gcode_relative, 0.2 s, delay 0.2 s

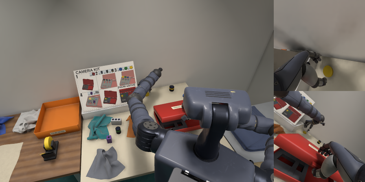R 446 167 154, 25 23 -94, 70 63 34, 59, tips 15 10 124, 21 84 125, 4 84 125, -13 85 121, -27 87 109. L 634 555 61, -1 0 -100, -6 -100 0, 60, tips 15 -10 124, 24 -84 125, 6 -84 125, -10 -40 66, -22 -39 60. Base. Camera -319 5 977, 64 43 -64, 51 -86 -7

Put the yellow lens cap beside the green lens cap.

T1 G91 G1 X0.0 Y0.0 Z0.0 A0.0 B0.0 C0.0 S57.5
T2 G91 G1 X1.2 Y-0.8 Z-4.3 A0.0 B0.0 C0.0 S58.8
T2 M100 (index) 0.0 1.2 0.0
T2 M100 (middle) 0.0 1.2 0.0
